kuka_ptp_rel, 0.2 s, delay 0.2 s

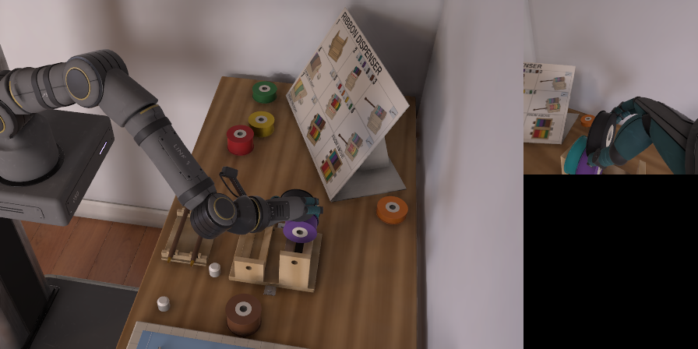R joints 8 56 -23 73 -83 -63 112, 646 -43 167, 11 70 -71, 98 4 19, 62, tips 12 3 105, 18 77 105, 3 78 105. Torso joints 574. Base. Camera 724 -825 1024, -13 70 -70, 98 18 0

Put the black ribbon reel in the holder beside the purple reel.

PTP_REL {A1 0.11, A2 0.12, A3 0.01, A4 -0.15, A5 -0.02, A6 -0.06, A7 0.02}
GRIP(47.0)
